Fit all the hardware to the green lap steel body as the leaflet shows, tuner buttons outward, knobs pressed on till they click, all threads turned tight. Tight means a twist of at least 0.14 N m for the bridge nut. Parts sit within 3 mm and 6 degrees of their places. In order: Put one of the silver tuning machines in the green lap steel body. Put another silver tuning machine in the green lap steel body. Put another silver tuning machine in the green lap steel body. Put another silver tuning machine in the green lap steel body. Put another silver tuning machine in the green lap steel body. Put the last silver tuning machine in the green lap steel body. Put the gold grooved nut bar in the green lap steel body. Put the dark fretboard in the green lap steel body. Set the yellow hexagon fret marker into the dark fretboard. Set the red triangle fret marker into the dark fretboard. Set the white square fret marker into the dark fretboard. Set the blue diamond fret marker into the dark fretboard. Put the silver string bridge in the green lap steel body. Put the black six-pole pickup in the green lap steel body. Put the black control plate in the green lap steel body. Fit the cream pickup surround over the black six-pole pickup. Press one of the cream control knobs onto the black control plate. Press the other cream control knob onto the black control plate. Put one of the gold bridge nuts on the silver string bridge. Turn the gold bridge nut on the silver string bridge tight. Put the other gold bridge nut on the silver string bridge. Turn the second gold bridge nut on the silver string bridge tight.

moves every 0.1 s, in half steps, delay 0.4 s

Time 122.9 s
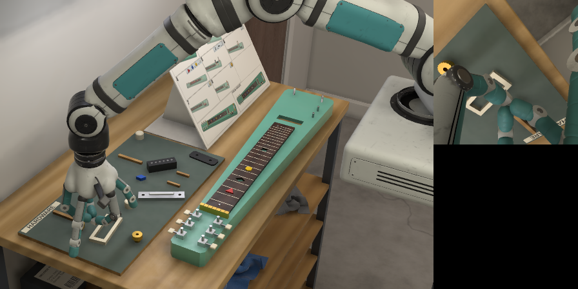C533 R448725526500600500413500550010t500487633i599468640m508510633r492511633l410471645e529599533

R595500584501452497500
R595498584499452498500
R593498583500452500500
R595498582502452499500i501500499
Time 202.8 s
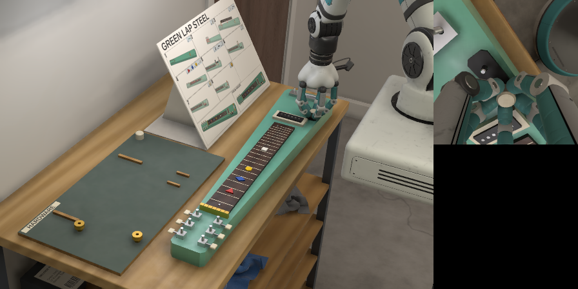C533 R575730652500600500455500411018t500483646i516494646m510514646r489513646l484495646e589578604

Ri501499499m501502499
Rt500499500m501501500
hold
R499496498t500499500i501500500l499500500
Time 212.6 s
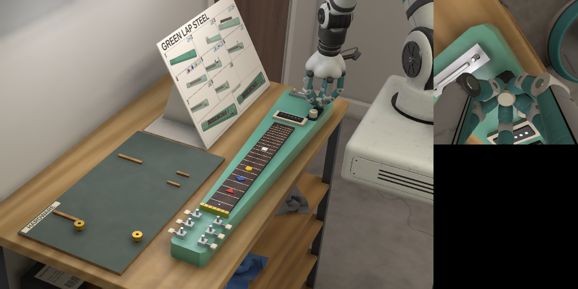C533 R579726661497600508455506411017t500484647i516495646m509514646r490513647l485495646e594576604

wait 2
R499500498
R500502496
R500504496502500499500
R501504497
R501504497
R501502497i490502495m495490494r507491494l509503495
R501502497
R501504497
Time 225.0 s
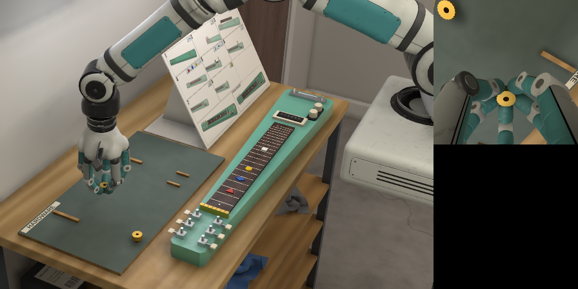C533 R450722553499600500435500576016t500484646i516495646m510513646r491513646l485495646e529598545

R587498596502452499500
R587498596502452499500
R586498597500450500500
R585498595500450500500
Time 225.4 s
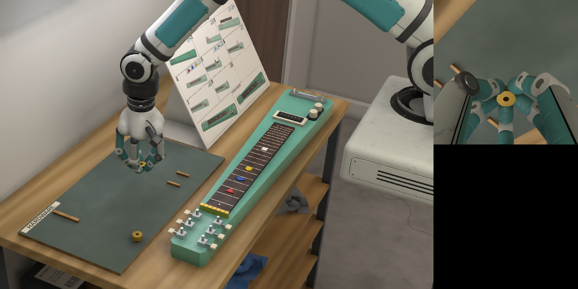C533 R468722573499600499412500548016t500484646i516495646m510513646r491513646l485495646e537587556

R587498596502450499500
R586498597502450499500
R587498596501450497500
R586498597502450499500t500506497i489501494m494494495
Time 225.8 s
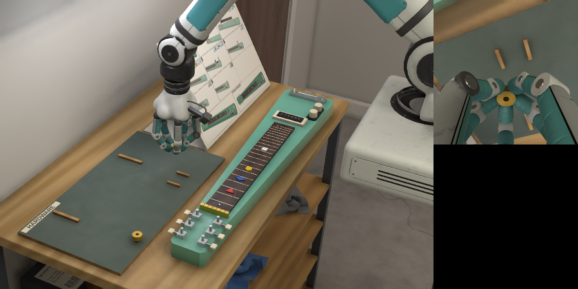C533 R487722594499600499401499513016t500484646i516495646m510513646r491513646l485495646e545581567

R585498595502450499500
R585498595500452500500
R587498594500450500500
R587498596502450499500
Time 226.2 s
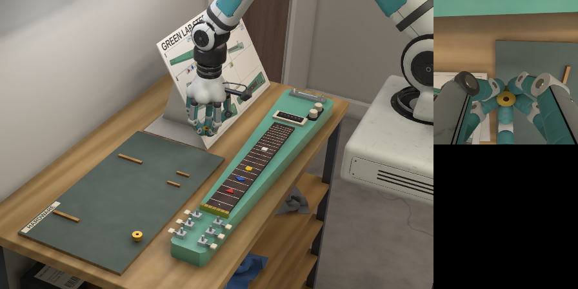C533 R505722615500600500403500477016t500484646i516495646m510513645r491513646l485495646e554578578

R586498597502450499500
R585498595502450499500
R587500594502450499500
R587498594502450499500
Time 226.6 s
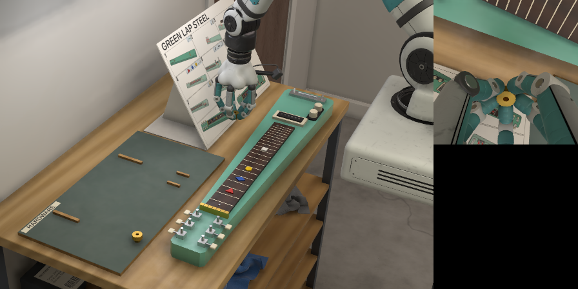C533 R521722633499600499415499447016t500484646i516495646m510513645r491513646l485495646e563578589

R585498595502450499500
R584498593502452499500
R581498592502452499500
R572498579502458499500i489502495m494494497l511502494
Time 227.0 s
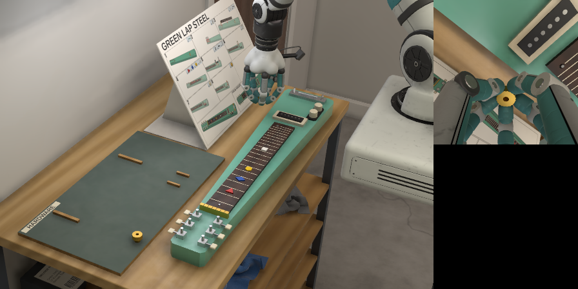C533 R541723656499600500443499418016t500484646i516495646m510513645r491513646l485495646e573581599

R558500561502466499500
R534502536500480500500
R515508515500490500500
hold
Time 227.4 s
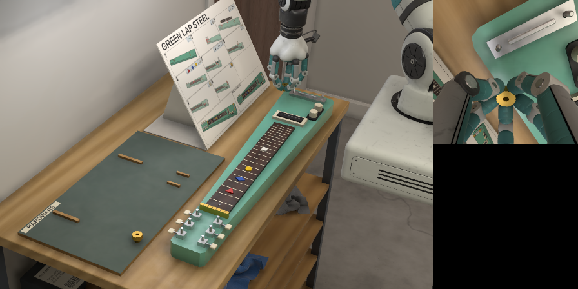C533 R559722676500600500476500403016t500484646i516495646m510513645r491513646l485495646e583586608

R501500497502500499500
hold
hold
hold
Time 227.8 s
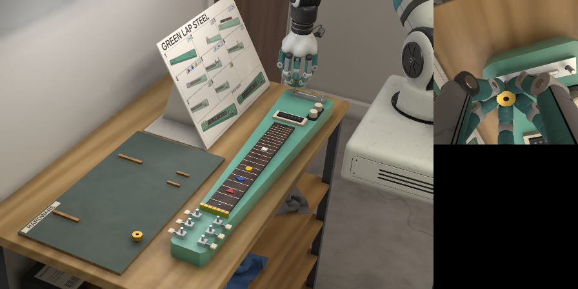C533 R565724683499600499489499401016t500484646i516495646m510513646r491512646l485494646e587591613

hold
R500498496
R500498494
hold
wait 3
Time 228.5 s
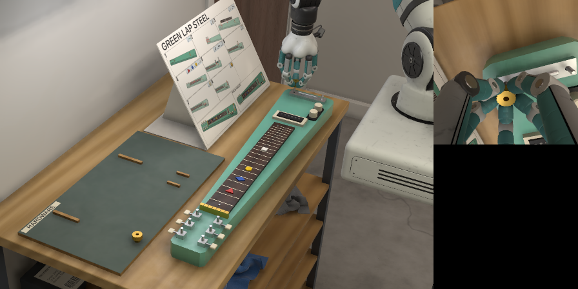C533 R565724683500600500489500401016t500484646i516495646m510513646r491512646l485494646e587591613

R499500498497500499500
R500502500
R500504500
R501502497
R501502497
R501502497
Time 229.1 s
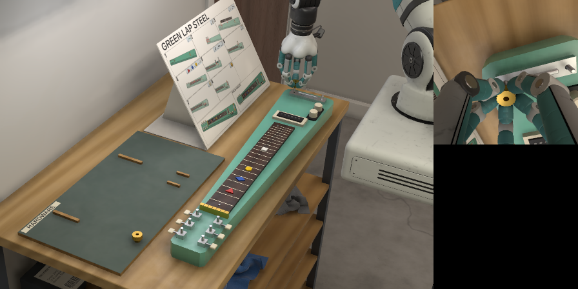C533 R565724683500600499489499401016t500484646i516495646m510513646r491512646l485494646e587591613

R501502497m493494495r506493496l511503494
R501502497
R501504497
R501506497
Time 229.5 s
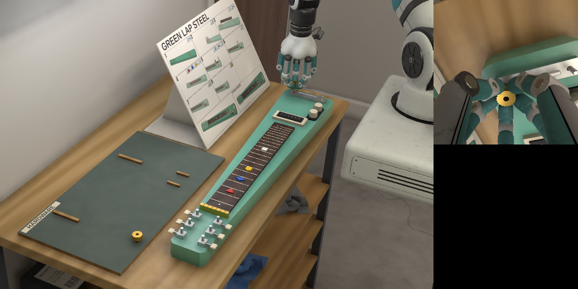C533 R565725683500600499489499401016t500484646i516495646m510513646r491512646l485494646e587592613

R501506497
R501504497
hold
hold
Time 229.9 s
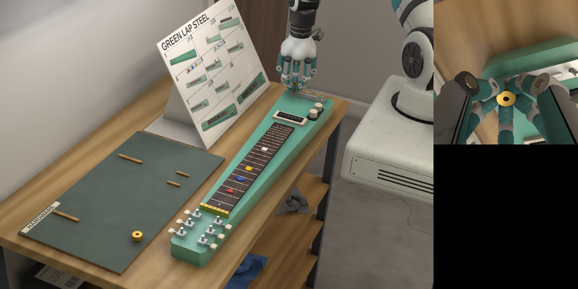C533 R565726683500600499489499401016t500484646i516495646m510514646r491513646l485495646e586593614

R501498497500544500500
R501498497500588500500
R501500497500604500500
R501498497502606499500
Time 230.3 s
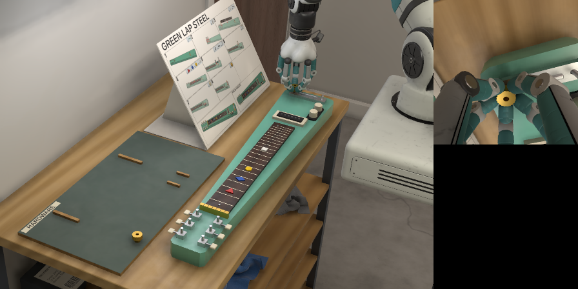C533 R565728683500600499489499401016t500484646i516495646m510514646r491513646l485495646e586593614

R501498497502606499500
R501498497500606500500
R501498497500608500500
R501498497500608500500i488502494m494493495r505492495
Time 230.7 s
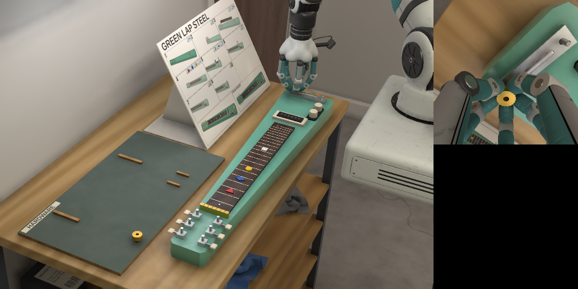C533 R565728683500600499434499425016t500484646i516494646m510514646r491513646l485495646e587593614

R500498496500606500500
R500498496499606498500
R500498496499606498500
R501498497500606500500
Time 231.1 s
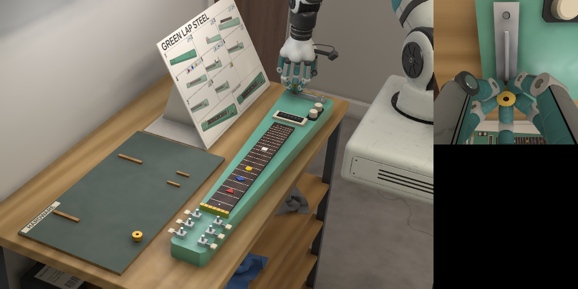C533 R565728683500600500400500494016t500484646i516494646m510514646r491513646l485495646e587593614

R501498497500606500500
R501498497500608500500
R498498496500608500500
R498498496500606500500
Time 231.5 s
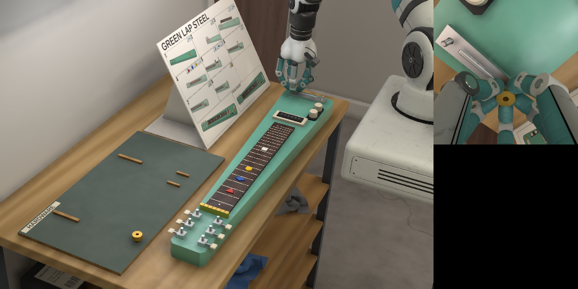C533 R565728683500600500425500566016t500484646i516494646m510513645r491512646l485495646e586593614

R499498498500606500500
R499498498502606499500
R499498498502606499500
R499498498501606502500
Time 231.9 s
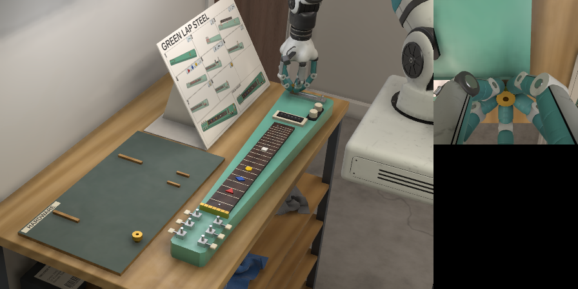C533 R565728683500600500494500600016t500484646i515494646m510513645r491513646l485495646e586593614

R499498498501608502500
R499498498500608500500
R499498498500606500500
R499498498502606499500
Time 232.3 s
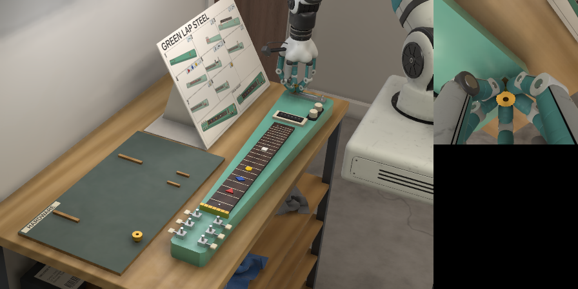C533 R565728683501600500566500575016t500484646i515494646m510513645r491513646l485495646e586593614

R499498498502606499500
R499498498500606500500
R501498497501608502500i489503494m493494496r505491494l512502494
R501500497502608499500
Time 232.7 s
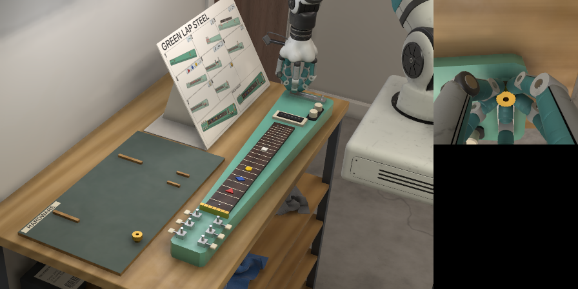C533 R565728683500600499600500506016t500484646i515494646m510513645r491513646l485495646e586593614

R499498498502586499500
R499498498500546500500
hold
hold
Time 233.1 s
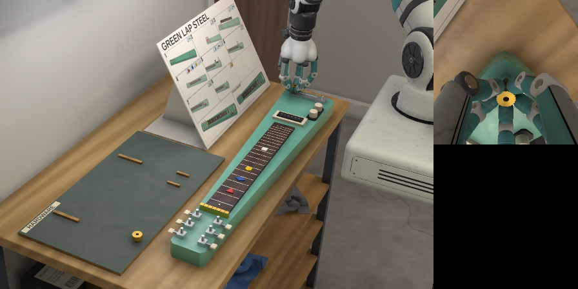C533 R565728683500600500581500441016t500484646i516495646m510513646r491513646l485495646e586593614

R501498497500494500500t500505498i491502495m494495496r504493496l509502495
R501498497500488500500t500502499i496501498m498498498r502497498l503501498
R501498497500480500500t500499500i500499500m501500500r500501500l499500500
R501498497500468500500m501500500
